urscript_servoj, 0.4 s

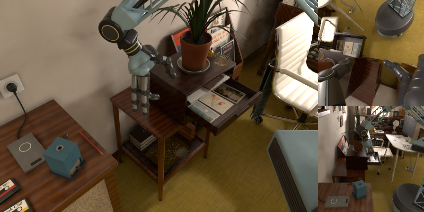R joints -49 51 11 83 -25 77 -68, 492 502 986, -1 -52 -85, -75 57 -34, 81, tips 0 -60 176, 30 125 157, 0 44 175, -30 125 157. Torso joints 578. Camera -229 511 1571, 72 0 -69, 1 -100 0
servoj([-0.8574, 0.8846, 0.1922, 1.4444, -0.4309, 1.3434, -1.1900])
rq_move(119)
set_thumb([0.000, -0.060, 0.176])
set_index([0.030, 0.125, 0.157])
set_middle([0.000, 0.044, 0.175])
set_ring([-0.030, 0.125, 0.157])
set_torso([0.578])

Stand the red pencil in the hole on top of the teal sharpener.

servoj([-0.8676, 1.0442, 0.2255, 1.1836, -0.3059, 1.3184, -1.0609])
rq_move(170)
set_thumb([0.000, -0.045, 0.170])
set_middle([0.000, 0.027, 0.160])
